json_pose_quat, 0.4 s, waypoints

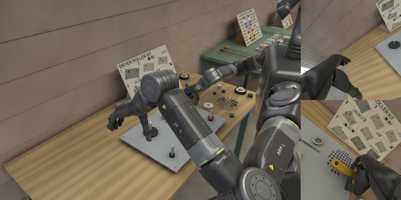R 375 -226 52, 0 -1 -100, 94 -35 0, 12, tips 18 28 107, 18 64 108, 6 45 62, -10 42 56, -22 41 51. L 438 379 305, 0 0 -100, -97 25 0, 96, tips 15 12 123, 21 -106 124, 4 -106 125, -13 -107 122, -28 -104 102. Base. Camera 183 909 774, 30 -80 -52, -94 -34 -1
{"right": {"position": [0.375, -0.226, 0.052], "rotation": [0.004, 0.820, 0.572, -0.004], "gripper": 0.012, "thumb": [0.018, 0.028, 0.107], "index": [0.018, 0.064, 0.108], "middle": [0.006, 0.045, 0.062], "ring": [-0.010, 0.042, 0.056], "little": [-0.022, 0.041, 0.051]}, "left": {"position": [0.438, 0.379, 0.305], "rotation": [0.002, 0.613, -0.790, 0.001], "gripper": 0.096, "thumb": [0.015, 0.012, 0.123], "index": [0.021, -0.106, 0.124], "middle": [0.004, -0.106, 0.125], "ring": [-0.013, -0.107, 0.122], "little": [-0.028, -0.104, 0.102]}, "base": [0.000, 0.000, 0.000]}

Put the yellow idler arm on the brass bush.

{"right": {"position": [0.330, -0.071, 0.065], "rotation": [0.005, 0.818, 0.575, -0.010], "gripper": 0.000, "thumb": [0.018, 0.036, 0.103], "index": [0.020, 0.054, 0.103], "middle": [0.006, 0.045, 0.063], "ring": [-0.010, 0.042, 0.057], "little": [-0.021, 0.041, 0.051]}, "left": {"position": [0.438, 0.380, 0.304]}}
